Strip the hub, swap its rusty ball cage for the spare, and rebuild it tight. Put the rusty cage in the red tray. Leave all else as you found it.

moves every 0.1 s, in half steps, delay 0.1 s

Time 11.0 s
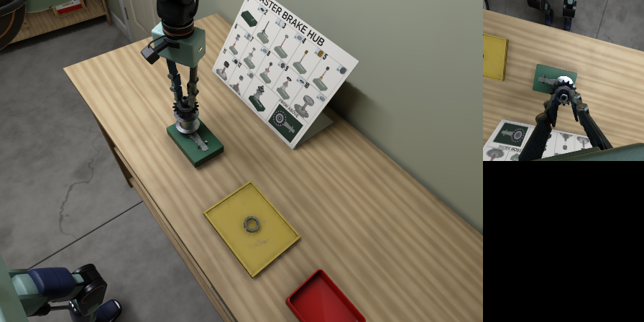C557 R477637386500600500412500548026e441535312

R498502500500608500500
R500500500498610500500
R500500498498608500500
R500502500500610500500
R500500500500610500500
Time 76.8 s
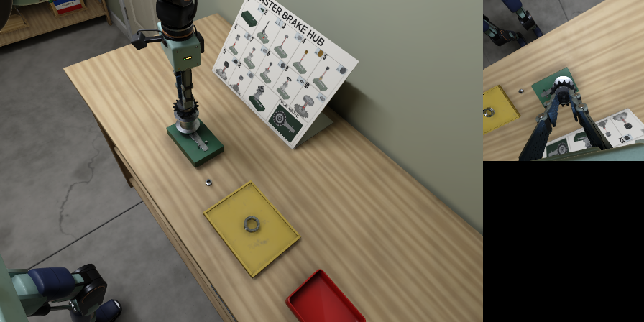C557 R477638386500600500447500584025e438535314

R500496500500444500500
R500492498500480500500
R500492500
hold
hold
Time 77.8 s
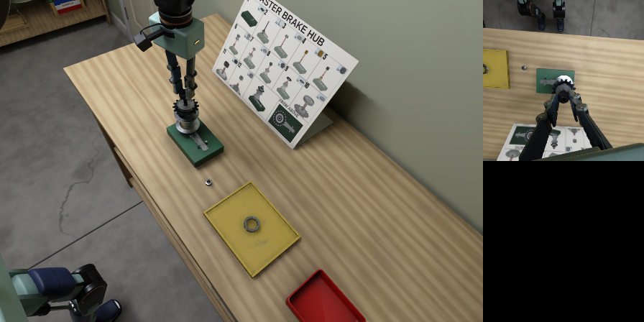C557 R476630386501600500416500554025e440533311

R433488455500512500500
R420510446498514500500
R425536447499516502500
R430558452499516502500
R445576460499516502500
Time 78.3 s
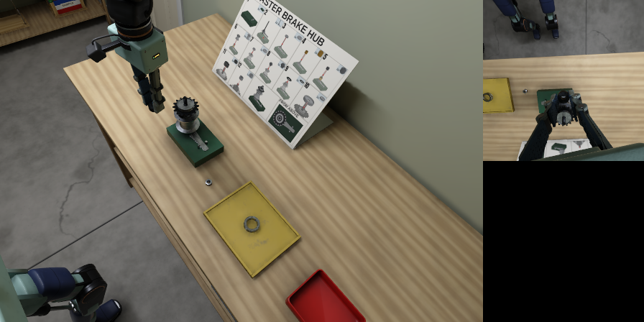C557 R458633372500600500424500564025e429521301

R460586471500516500500
R470600481500516500500
R480602486500516500500
R490598492500516500500
R495592497500514500500
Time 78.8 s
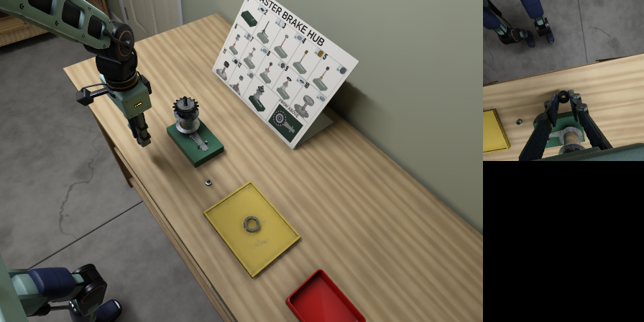C557 R449658366500600500434500575025e428524306

R498572499500508500500
R498546500
R500524500
R502510500502500500517
R500504500
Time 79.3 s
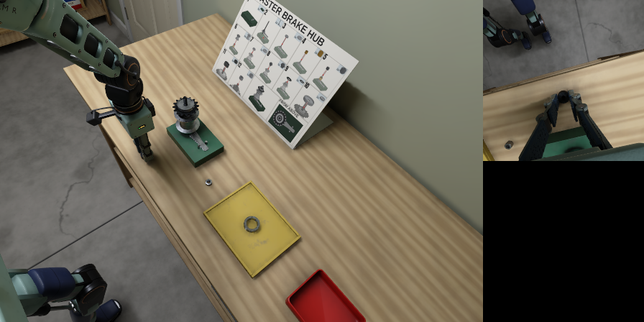C557 R448673366500600500438500578025e432532316

hold
R500500500
hold
hold
R500490500
R500474500500500500519
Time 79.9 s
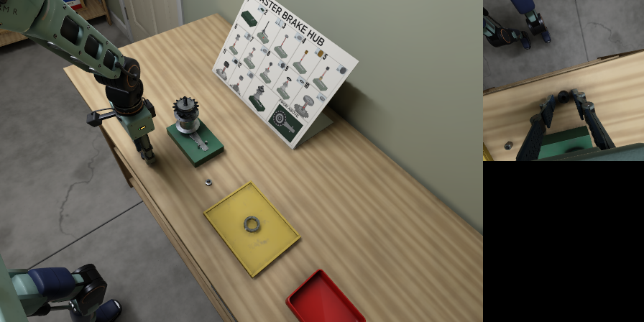C557 R449673366500600500438500579042e432532316

R502444501
R504418501e489460457
R508402506e488460452
R515396511
R525402518
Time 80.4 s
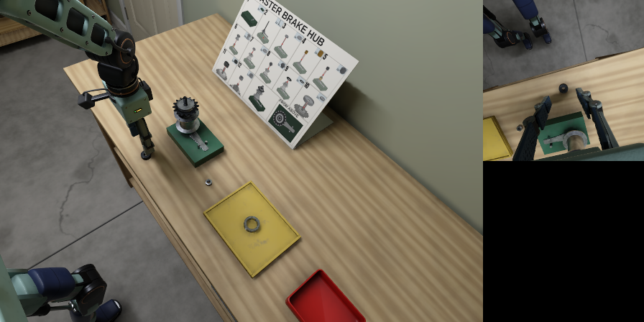C557 R450656366500600501438500579061e429524306

R537406526
R551418537
R563434546
R578458555
R583482557
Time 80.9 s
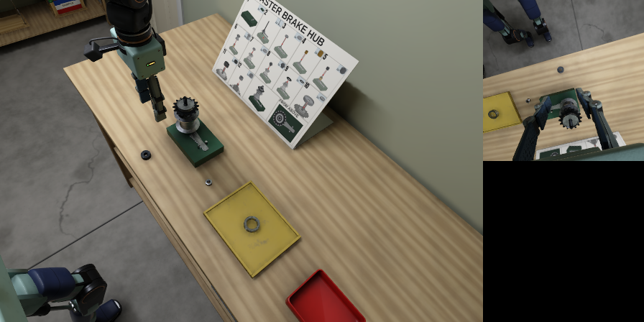C557 R461632375500600501438500579061e429521302

R570508550
R553528538
R528546520
R510554506
R502546500
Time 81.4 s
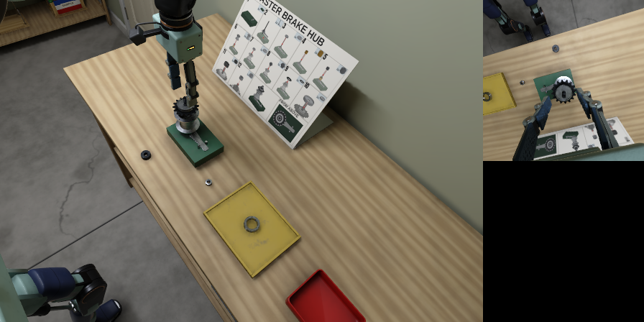C557 R477634386500600500438500579061e439534313

R500530500
hold
R500504500
R500500500
hold
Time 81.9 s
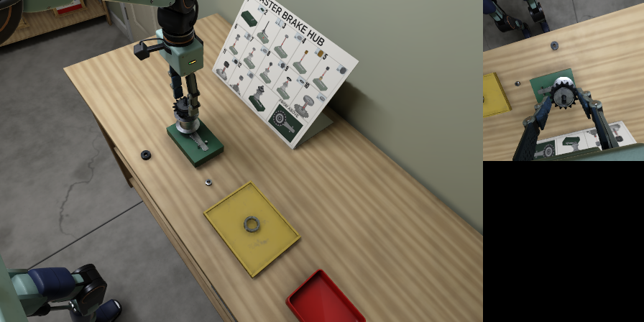C557 R477642386500600500438500579061e440536314

R500500500500500500479
hold
hold
hold
R500500500
hold
